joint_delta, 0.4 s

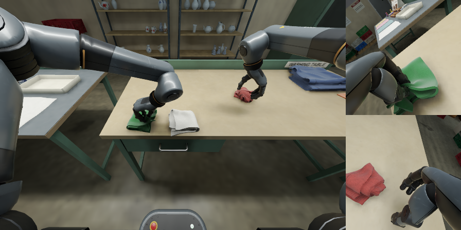R joints 108 66 -112 63 -84 94 -48, 637 -376 910, 24 10 -96, -44 -88 -20, 55, tips 17 11 124, 27 82 125, 6 82 125, -16 82 121. L joints 117 44 -112 96 -86 98 -32, 510 128 852, 9 10 -99, -12 -99 -11, 2, tips 14 -35 123, 24 -52 125, 6 -54 125, -12 -43 119. Torso joints 481. Base. Head 0 45. Camera 132 0 1238, 71 0 -71, 0 -100 0

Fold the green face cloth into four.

R500500500500500500500499t500500500i500501500m500500500r500499500 L492519497525485475508498t507463482i498525488m500511495r500501500 B500500500
